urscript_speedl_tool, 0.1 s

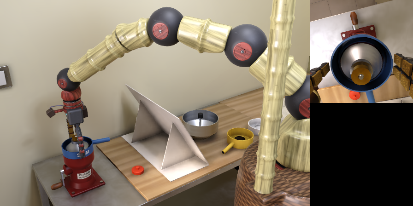R -311 714 1137, 0 100 0, -37 0 93, 132. Camera 1656, -1 43 90, 100 3 0

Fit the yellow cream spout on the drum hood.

speedl(in_tool([0.003, 0.003, -0.186, 0.00, 0.00, 0.00]), a=5)
rq_move(0)
